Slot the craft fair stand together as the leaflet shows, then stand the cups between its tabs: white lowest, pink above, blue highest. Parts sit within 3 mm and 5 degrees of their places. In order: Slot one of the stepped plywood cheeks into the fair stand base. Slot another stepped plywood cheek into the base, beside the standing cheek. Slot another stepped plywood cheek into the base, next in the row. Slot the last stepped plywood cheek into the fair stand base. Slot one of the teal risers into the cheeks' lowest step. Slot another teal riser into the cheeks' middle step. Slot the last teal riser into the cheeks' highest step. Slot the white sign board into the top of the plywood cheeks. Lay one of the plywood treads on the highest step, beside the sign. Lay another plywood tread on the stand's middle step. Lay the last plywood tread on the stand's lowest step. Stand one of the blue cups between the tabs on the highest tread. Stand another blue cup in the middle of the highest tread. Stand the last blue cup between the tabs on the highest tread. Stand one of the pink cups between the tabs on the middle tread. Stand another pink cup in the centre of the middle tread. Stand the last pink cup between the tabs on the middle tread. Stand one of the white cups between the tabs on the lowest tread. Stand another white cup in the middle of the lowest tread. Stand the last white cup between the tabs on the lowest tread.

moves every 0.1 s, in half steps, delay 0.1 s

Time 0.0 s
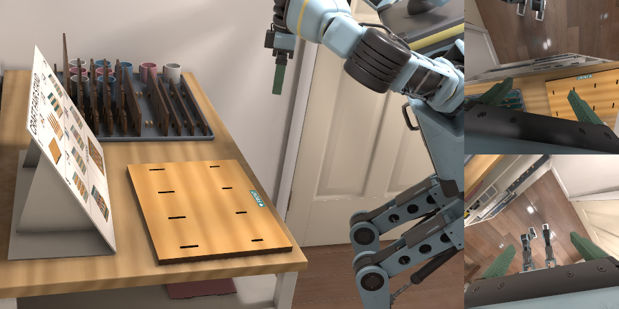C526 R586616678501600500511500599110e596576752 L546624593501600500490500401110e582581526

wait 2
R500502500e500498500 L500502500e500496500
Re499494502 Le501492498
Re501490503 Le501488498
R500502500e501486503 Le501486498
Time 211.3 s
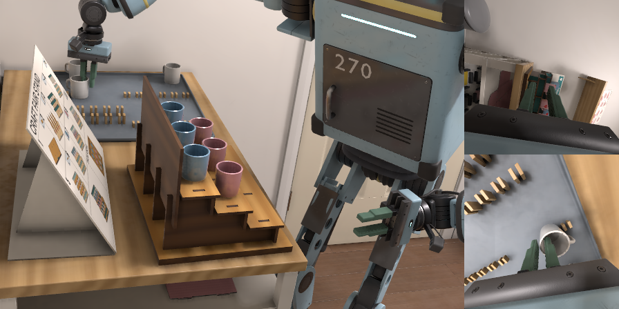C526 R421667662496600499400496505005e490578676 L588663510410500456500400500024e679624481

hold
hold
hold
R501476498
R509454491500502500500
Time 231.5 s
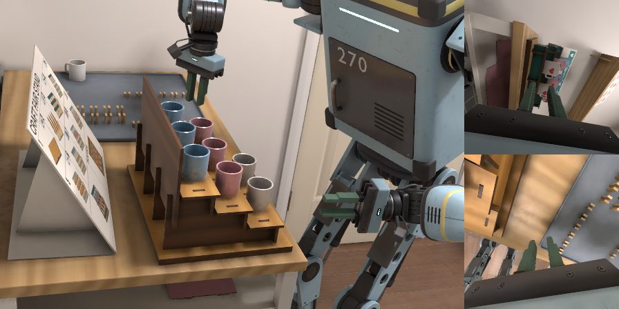C526 R495646610497600502416496554021e499583688 L572663525402500480500400500024e652625474

R432510587500486500500
R432508587500486500500
R432508587502486501500
R431508589502486501500
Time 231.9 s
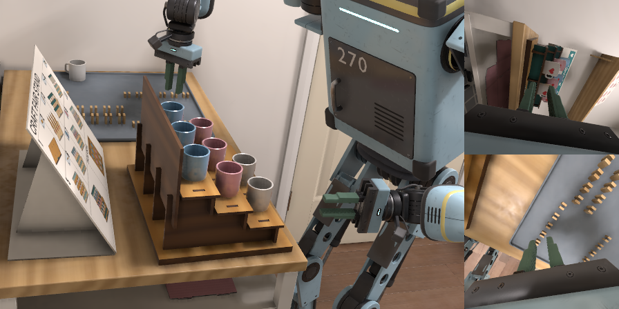C526 R481648629497600501411497545021e508580701 L572663525402500480500400500024e652625474

R430508586500488500500
R433508585500488500500
R433510585501486503500
R433508585501486503500
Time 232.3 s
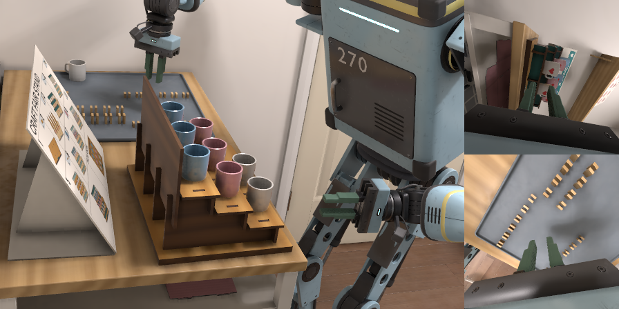C526 R466650648497600501407497537021e514578706 L572663525402500480500400500024e652625474

R433508585500486500500
R432508587500486500500
R432508587502486501500
R432508587502486501500
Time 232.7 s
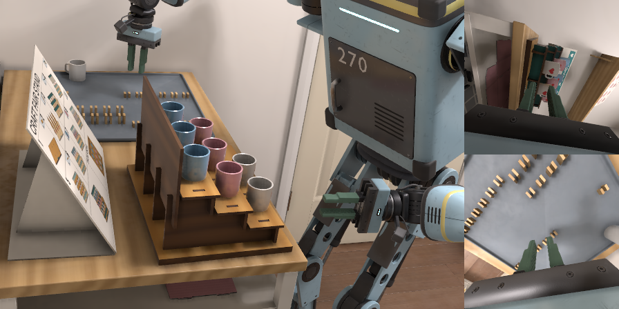C526 R451652666497600500404497527021e515578707 L572663525402500480500400500024e652625474

R434508583500486500500
R432508582499486502500
R431510584501486503500e464508469
R442512572502488501500
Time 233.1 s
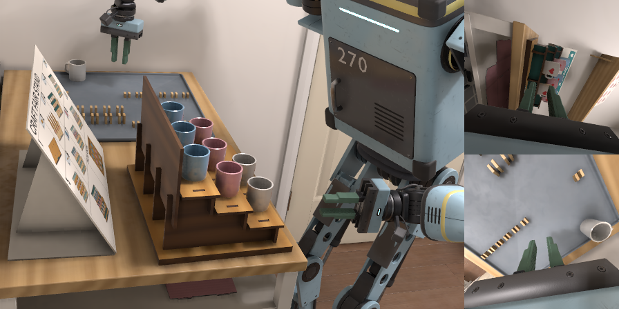C526 R436654685497600499401497517021e509581702 L572663525402500480500400500024e652625474

R455514554502490501500
R476516530502494501500
R489508513
hold
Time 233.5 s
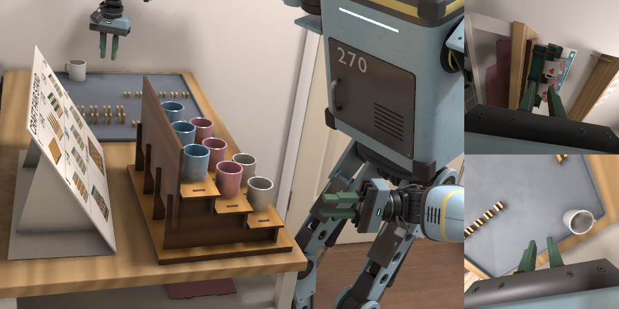C526 R428657695496600499401496511021e504582696 L572663525402500480500400500024e652625474

hold
hold
B500498502
B499491506
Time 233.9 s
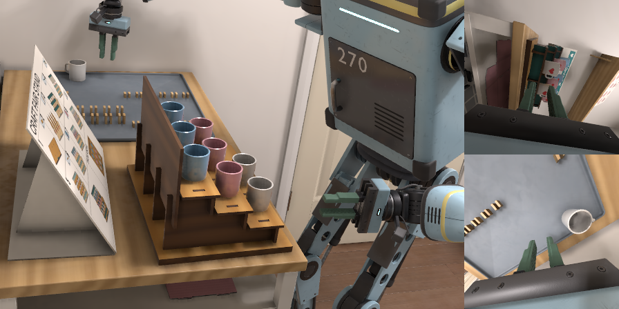C526 R428656695496600499401496511021e504582696 L572663525402500480500400500024e652625475

R500502500 B499483512
B498476516
B498472518
B498473518
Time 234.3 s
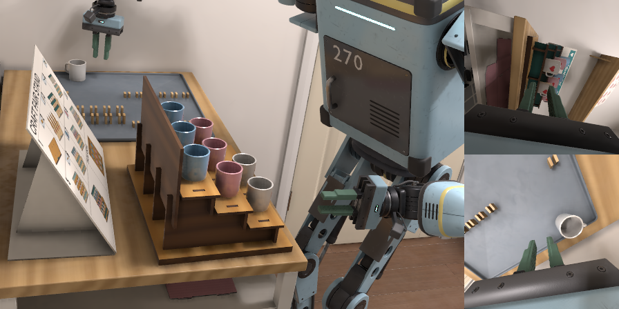C526 R420657694496600499400496507021e495582699 L571663530403500477500400500024e653625484

B498478516
B499485511
hold
hold
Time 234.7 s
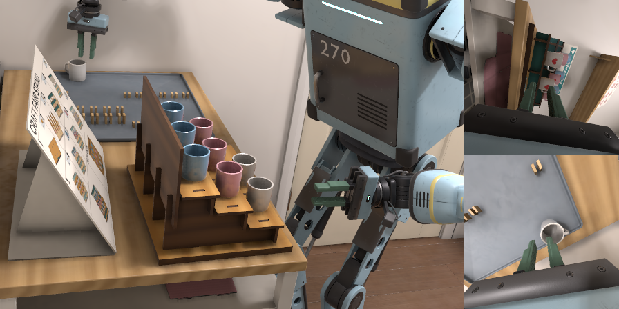C526 R412657694496600499400496503021e488582701 L569663536404500473500400500024e653625491

hold
hold
hold
hold
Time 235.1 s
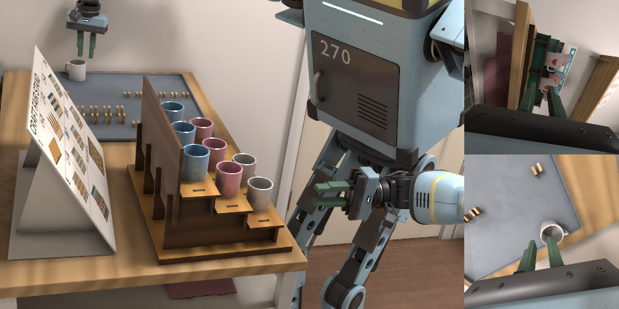C526 R412657693496600499400496503021e488582701 L569663535404500473500400500024e653625491

hold
hold
R498518499500502500500
R498538499
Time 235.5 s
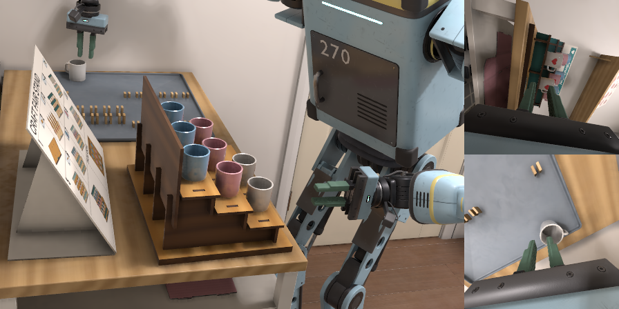C526 R412657693496600499400496503021e488583700 L569663535404500473500400500024e653625491

R498548499500502500500
R498542499
R500526500
hold
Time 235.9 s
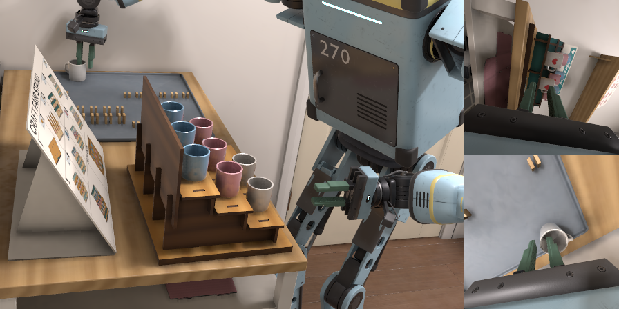C526 R412666693496600499400496505021e486586697 L569663535404500473500400500024e653625491

hold
R501500498500500500478
hold
R500500500
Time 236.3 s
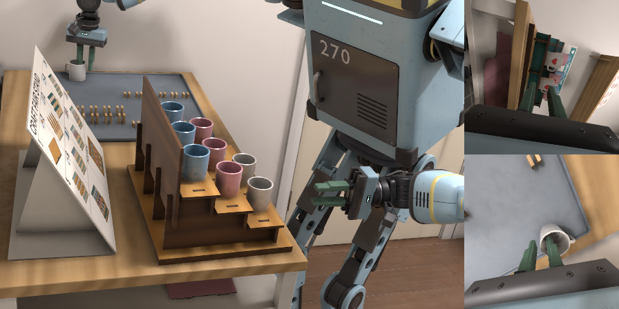C526 R412667693496600499400496505006e486586697 L569663535404500473500400500024e653625491

hold
hold
hold
R501476498
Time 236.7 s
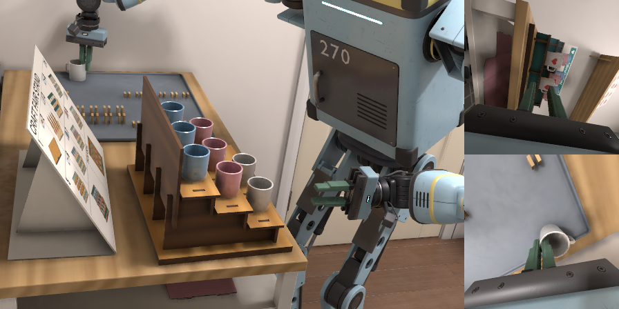C526 R412667693496600499400496505004e486586697 L569663535404500473500400500024e653625491

R506456492500502500500
R527458469500508500500
R547474443500512500500
R558480428500514500500
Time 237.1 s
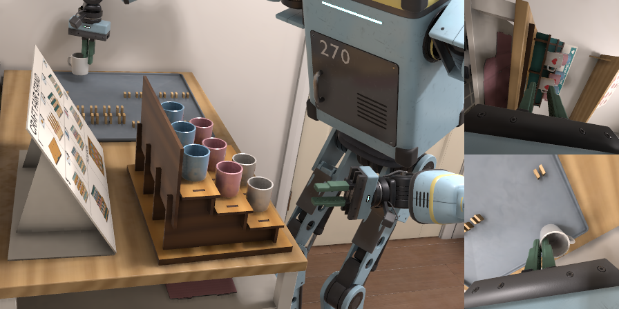C526 R417659687496600500401496509004e491582704 L569663536404500473500400500024e653625491

R564482422498516499500
R566484421498516499500
R566484421498516499500
R566486421499516497500
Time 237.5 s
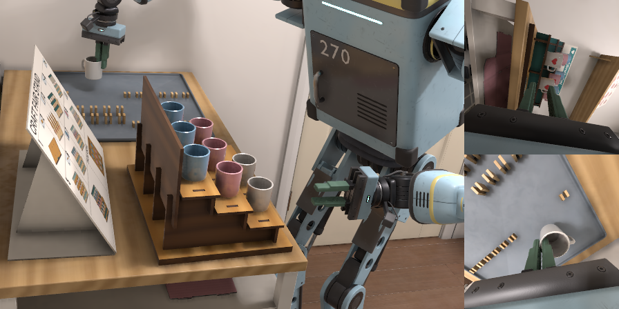C526 R431655670496600500402496521004e496579710 L569663535404500473500400500024e653625491

R567486420499516497500
R566484421500516500500
R567484420500516500500
R566484421498516499500
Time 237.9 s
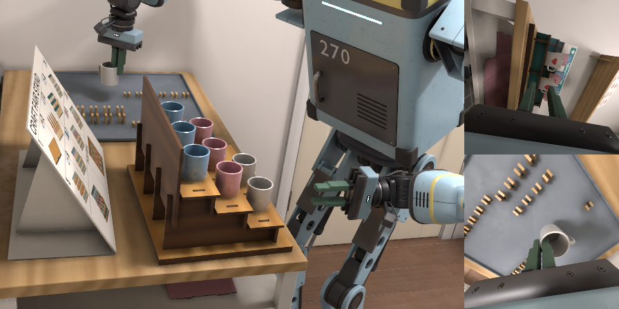C526 R446652653496600501406496533004e495579710 L569663536404500473500400500024e653625491

R564484420498518499500
R564484420500518500500
R567484420501516498500e470500465
R567484420499516497500
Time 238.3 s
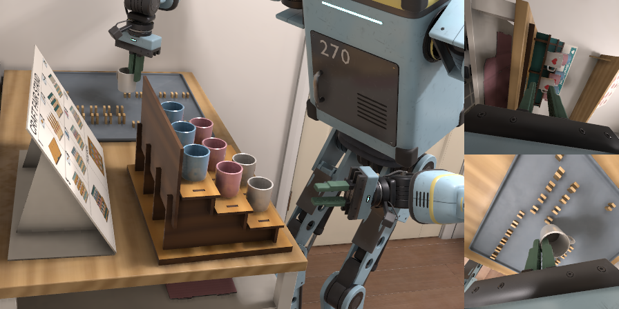C526 R461649635497600502411496545004e491580704 L569663536404500473500400500024e653625491

R565482419498516499500
R569486420500516500500
R566484421500516500500
R566484421498516499500
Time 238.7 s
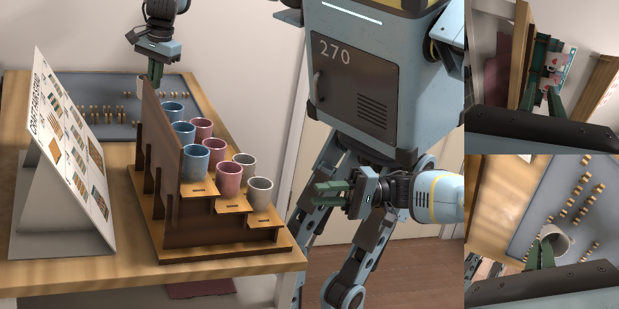C526 R475645618496600502417496555004e483581693 L569663535404500473500400500024e653625491

R567484420498516499500e465500422
R566484421501516498500
R566482421501516498500
R569484420500516500500
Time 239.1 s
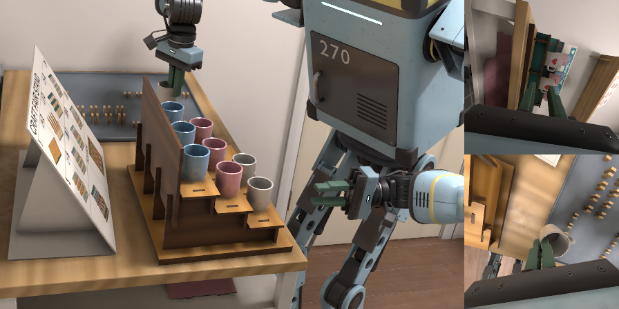C526 R490641601497600503424496565004e476582674 L569663535404500473500400500024e653625491

R569484420498516499500
R566484421498518499500e489496396
R566482421500518500500e496492393
R569482420500516500500e504494390
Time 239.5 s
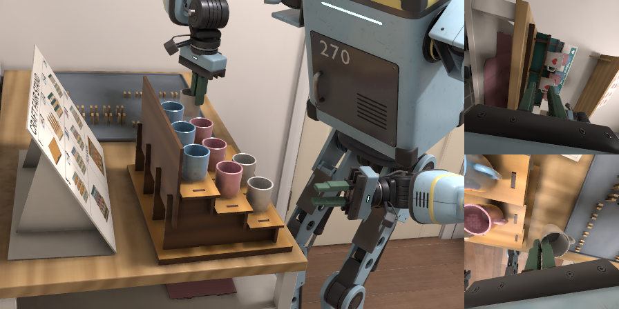C526 R504638584497600504433496574004e473581652 L569663536404500473500400500024e653625491

R569484420498516499500e511496394
R568486422498516499500e519496395
R565490423500516500500e526498399
R555518434500514500500e529512416
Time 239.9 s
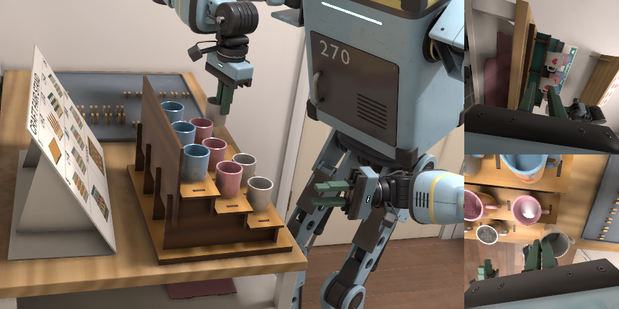C526 R518635567498600504443495582004e477581628 L569662535404500473500400500024e653625491

R543556450500510500500e524532438
R525570472e516540468
R507560490498502499500e506534492
R500536500
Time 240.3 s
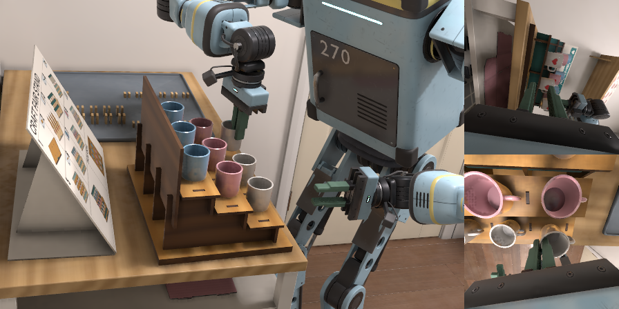C526 R525647559498600504447496585004e481587620 L569663535404500473500400500024e653625491

hold
hold
hold
R497508501500498500500
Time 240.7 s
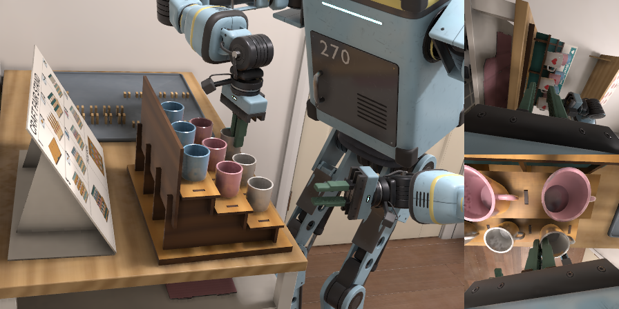C526 R525649560498600504447496585004e481589620 L569663535404500473500400500024e653625491

R496516500500496500500
R497516501
R499512502
hold
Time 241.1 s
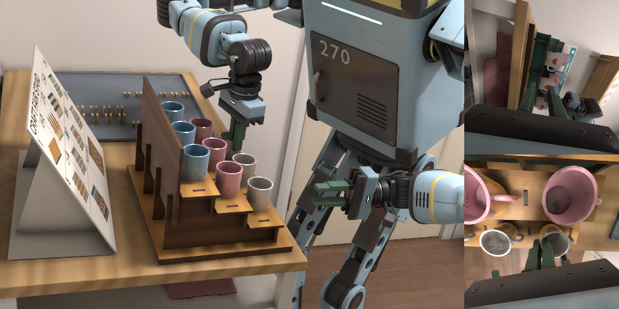C526 R524652560498600504445496584004e481590620 L569663535404500473500400500024e653625491

R500502500
hold
hold
R500500500500500500517
hold
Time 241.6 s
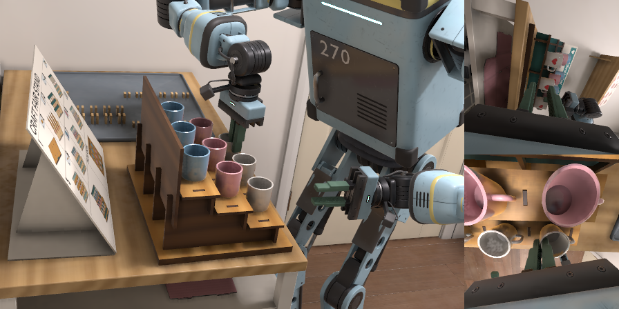C526 R524652560498600504445496584010e481590620 L569663535404500473500400500024e653625491

hold
hold
R500498500
R500482500
R502464501500500500529
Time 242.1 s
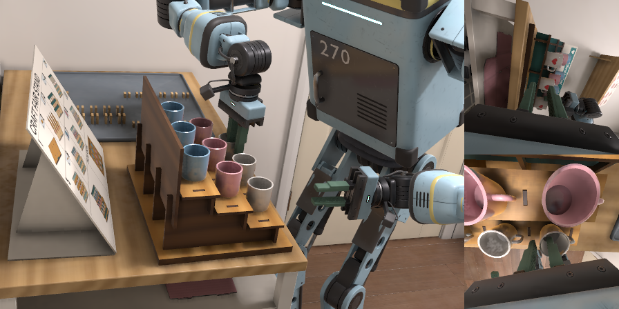C526 R524652560498600504445496584021e481590620 L569663535404500473500400500024e653625491

R506442501
R512424504
R520418505e500452491
R523424507e504452488
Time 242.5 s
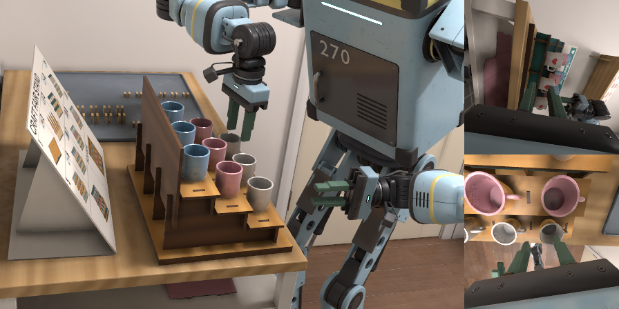C526 R526638561498600503445496584050e481582619 L569663535404500473500400500024e653625491

R521440506
R516456504
R508476502
hold
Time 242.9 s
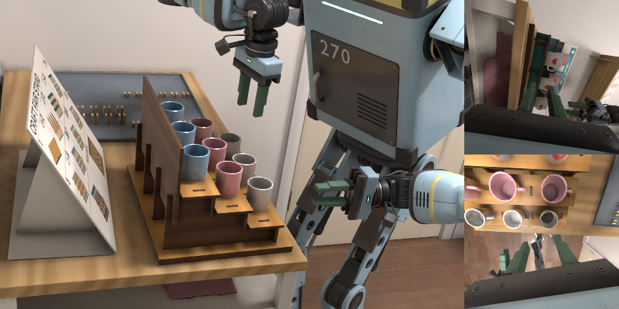C526 R530626562498600503445496584050e481576618 L569663535404500473500400500024e653625491

hold
hold
hold
hold
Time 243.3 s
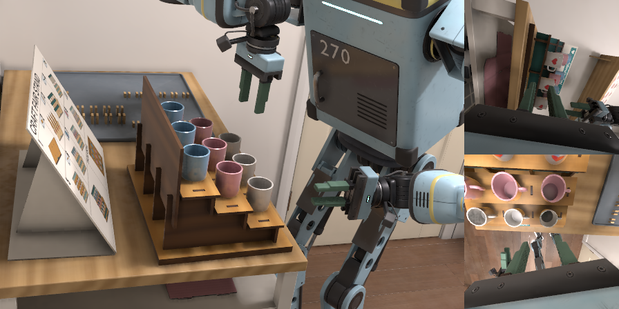C526 R530626562498600504445496584050e481576618 L569663536404500473500400500024e653625491

hold
hold
hold
hold
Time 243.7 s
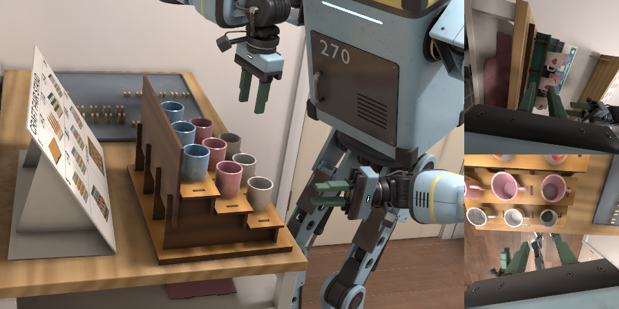C526 R530626562498600504445496584050e481576618 L569663535404500473500400500024e653625491

hold
hold
hold
hold
hold
hold
hold
hold
hold
hold
R502500501
hold
R500500500
done
